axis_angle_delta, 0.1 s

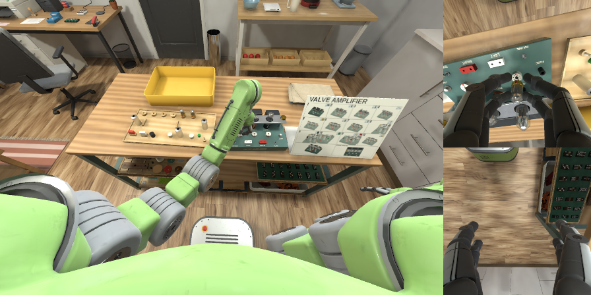R 217 -594 868, 0 0 -100, 100 3 0, 126, tips 18 -74 147, 18 74 147, -18 74 147, -18 -74 147. L 550 -73 906, 17 -3 -99, 21 98 0, 18, tips 19 17 147, 18 -17 147, -18 -17 147, -18 17 147. Base. Camera 101 0 1476, 52 2 -86, 4 -100 0

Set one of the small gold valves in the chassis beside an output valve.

right position: 0.0 0.0 0.0; rotation: -0.96 -0.27 0.00 0.1; index: 0.0 0.0 0.0; middle: 0.0 0.0 0.0; ring: 0.0 0.0 0.0
left position: 0.1 -0.1 -0.6; rotation: -0.40 0.03 0.91 1.1; gripper: 1.8; thumb: 0.0 0.0 0.0; index: 0.0 -0.1 0.0; middle: 0.0 1.1 -0.4; ring: 0.0 -1.2 -0.4
base: 0.0 0.0 0.0
